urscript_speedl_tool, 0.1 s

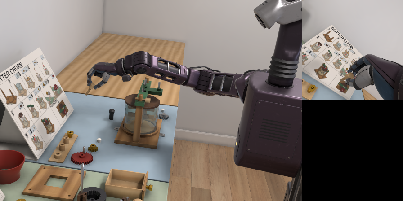R -161 498 1309, -46 88 14, -86 -48 18, 10, tips 13 27 104, 20 50 105, 5 49 105, -8 35 48, -18 34 44. Base. Camera 710, 4 38 92, 99 -10 0

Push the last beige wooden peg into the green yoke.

speedl(in_tool([-0.110, -0.012, -0.157, -0.70, 0.03, -0.15]), a=5)
rq_move(255)
set_thumb([0.000, 0.000, 0.000])
set_index([0.000, 0.000, 0.000])
set_middle([0.000, 0.000, 0.000])
set_ring([0.000, 0.000, 0.000])
set_little([0.000, 0.000, 0.000])
set_base([0.000, 0.000, 0.00])
